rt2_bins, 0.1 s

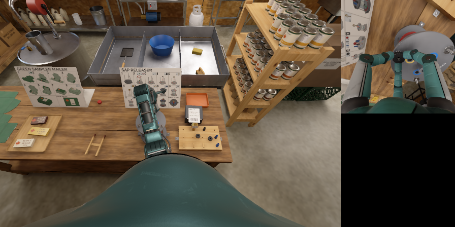R 575 131 202, 0 0 -100, -100 6 0, 22, tips 0 -19 150, 18 11 150, -15 8 150. Base. Head 1 57. Camera 99 2 900, 54 1 -84, 3 -100 0

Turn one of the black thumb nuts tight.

0 128 128 128 127 128 86 243 128 128 128 128 128 128 128 128 128 128 128 128 128 128
